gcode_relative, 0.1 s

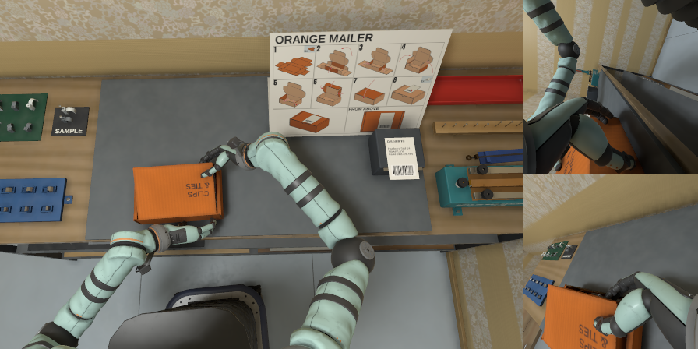R 510 -76 906, -42 85 -32, 77 15 -62, 35, tips 13 18 104, 18 61 105, 5 70 105. L 385 -44 839, 49 -21 -84, 11 98 -17, 64, tips 13 -1 105, 18 -77 105, 3 -77 105. Base. Camera 222 -198 1808, 28 -2 -96, -9 -100 0

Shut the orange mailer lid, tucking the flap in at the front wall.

T1 G91 G1 X0.0 Y0.0 Z0.0 A0.0 B0.0 C0.0 S18.3
T1 M100 (thumb) 0.1 1.2 -1.0
T1 M100 (index) -0.2 -1.2 -0.1
T2 G91 G1 X0.3 Y0.2 Z0.0 A0.0 B0.0 C0.0 S64.1
